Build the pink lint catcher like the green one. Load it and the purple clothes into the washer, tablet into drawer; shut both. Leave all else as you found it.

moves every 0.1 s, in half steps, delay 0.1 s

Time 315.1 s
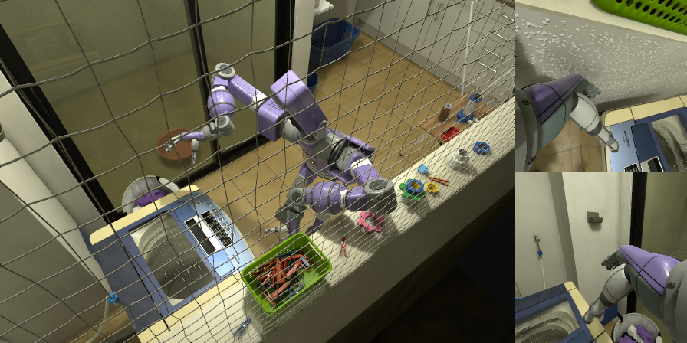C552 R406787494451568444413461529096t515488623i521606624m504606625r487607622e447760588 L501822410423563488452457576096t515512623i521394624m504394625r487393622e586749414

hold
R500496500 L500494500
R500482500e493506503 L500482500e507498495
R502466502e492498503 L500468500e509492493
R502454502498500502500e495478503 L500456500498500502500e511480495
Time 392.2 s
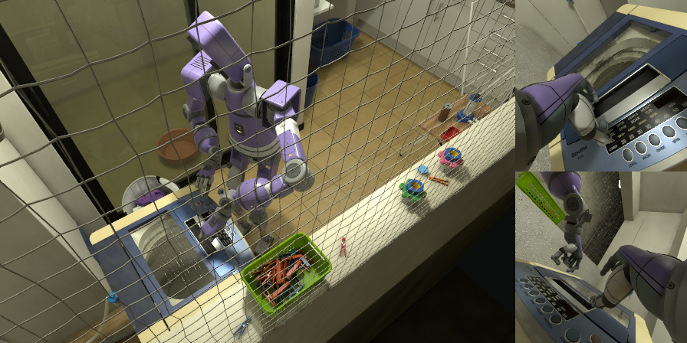C552 R426835477481553417488415449032t515514624i515579625m506543574r490540566e403820596 L438842431508600505584491554026t516482607i516424608m506456574r490460566e521754441

R500500502
hold
hold
R497502492 L500520498503496494500
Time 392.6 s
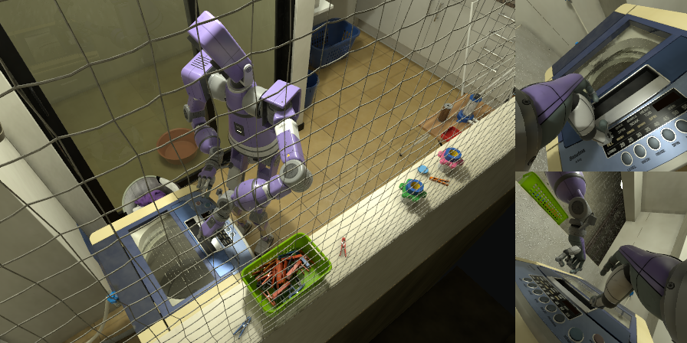C552 R427835477481553417488415448032t515514624i515579625m506543574r490540566e404820596 L438842431508600506584490554026t516482607i516424608m506456574r490460566e520755441

R495506481 L500542498505492491500
R489508474 L500554500505492491500
R488510470 L500554500503494492500
R490510470500498500500 L500546500
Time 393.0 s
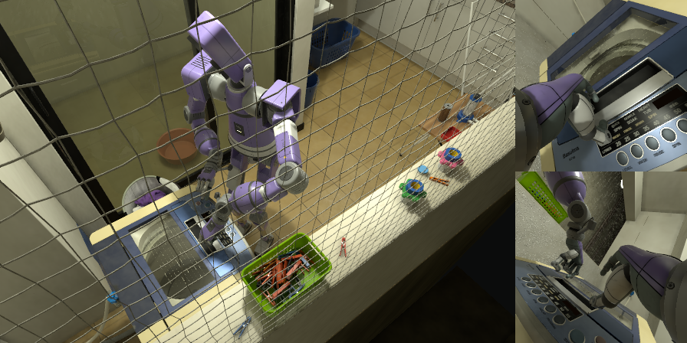C552 R425836474481553417488415448032t515514624i515579625m506543574r490540566e404821593 L438849431512599509581485557026t516482607i516424608m506456574r490460566e516758440

R490508470 L500536500
R491506477 L500526498e490510503
R494506483 L500518500
R497504492 L498510500
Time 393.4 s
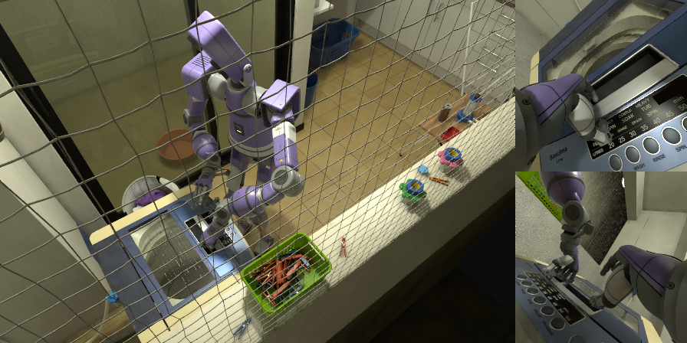C552 R423838468482553417489415448032t515514624i515579625m506543574r490540566e404822588 L438857431514599510580483558026t516482607i516424608m506456574r490460566e513762441

hold
hold
L502504500502500498500t501497500i501503500
Lt501495500i501505500
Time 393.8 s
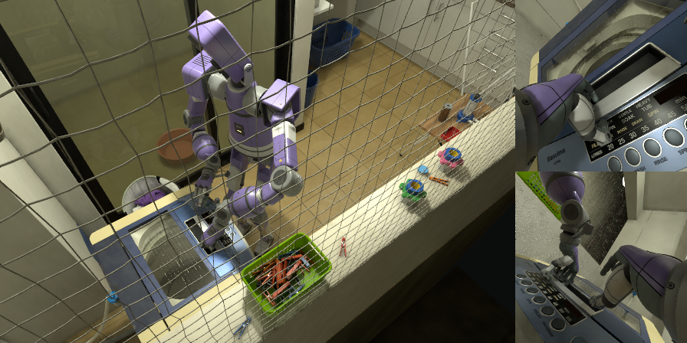C552 R423839466482553417489415448032t515514624i515579625m506543574r490540566e404822587 L438858431513599509580484558026t516482607i516425608m506456574r490460566e512763441

hold
Li500505500
Li500505501
Lt501497500
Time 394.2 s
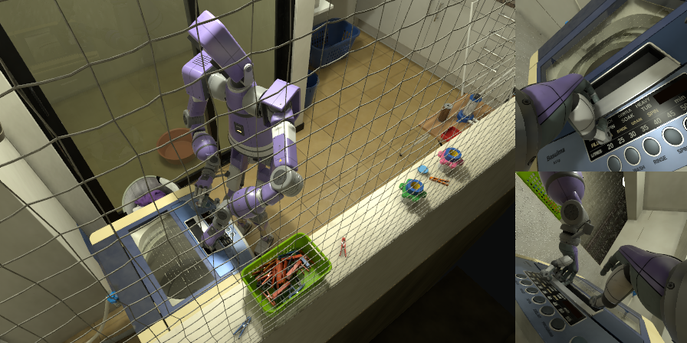C552 R423839467482553417489415448032t515514624i515579625m506543574r490540566e404822587 L438858431514599510580483558021t516479607i517430607m506456574r490460566e512763441

Lt500499499i500503499r500500499
Lt501488496i502512493m500500498r500500497
Lt502476491i505522486m500500497
L502502502t504469486i507528480m500500497r500500497
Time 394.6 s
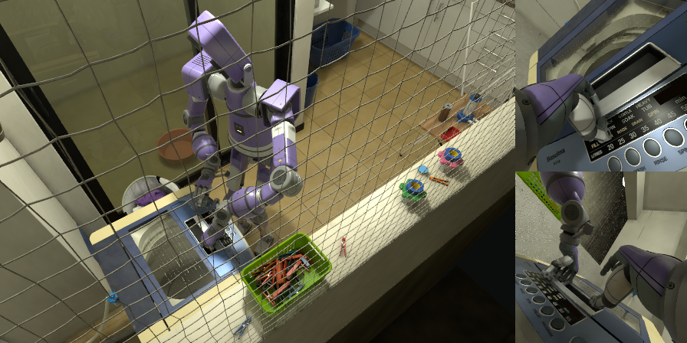C552 R423839466482553417489415448032t515514624i515579625m506543574r490540566e404822587 L438858431514599510580483558016t517476605i517434607m506457574r490460565e512763441

R500498500 Lm500500497r500500497
Lt504469485i507530479m500500497
Li507531478m500500497r500500497
Lt505471484m500500497
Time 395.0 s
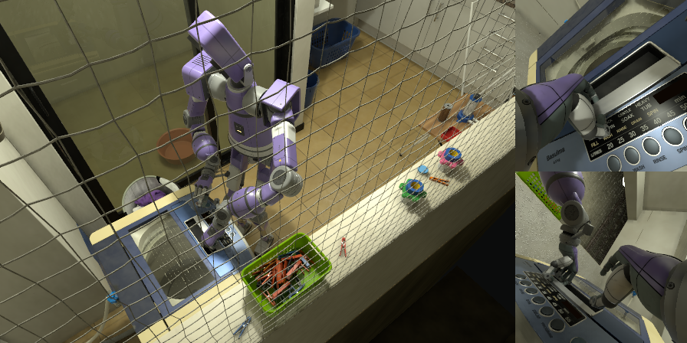C552 R423838466482553417489415448032t515514624i515579625m506543574r490540566e404822587 L438858431514598511580482558011t517472605i517434607m506456570r490460561e512763441

Lm500500497r500499497
L498502500
L498494500500500500500m500500497r500499497
L498486500503500496500
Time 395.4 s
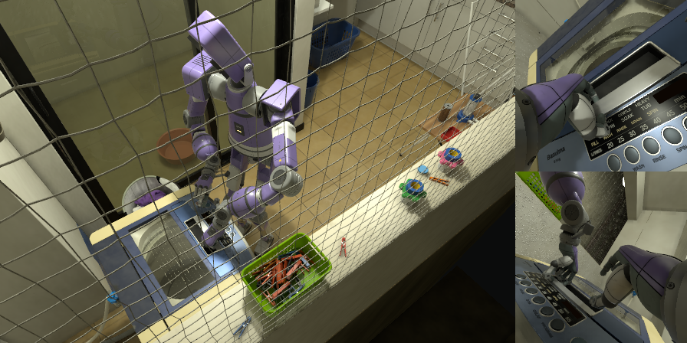C552 R423839466482553417489415448032t515514624i515579625m506543574r490540566e404822587 L438858431515598511579482558011t517471605i518433607m506456566r490459558e512762441

L498480500503500496500i507532476m500499498r500499498
L498472500503502496500
L498462500503502496500t504472481m500499499r500499499
L496450499503500494500
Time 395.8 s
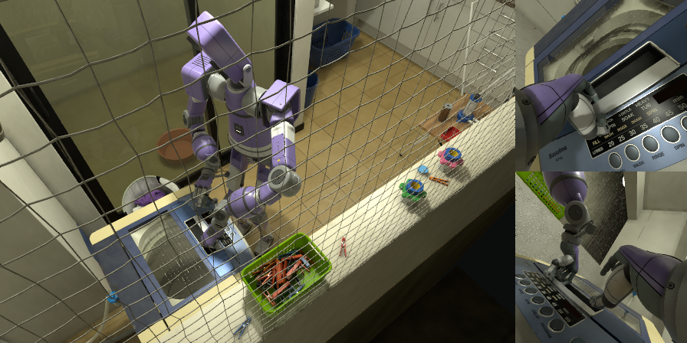C552 R423839466482553417489415448032t515514624i515579625m506543574r490540566e404822587 L438857431519597514579476557010t518469607i518432609m506456563r490458556e510761440

L498444502505500491500t503479483i508535472
R502502502 L509452511510500487500t501496504i506527480
R495502489 L510460512510500487500t500500508i506526480
R486500474 L510464514508500489500t500500506i506527479
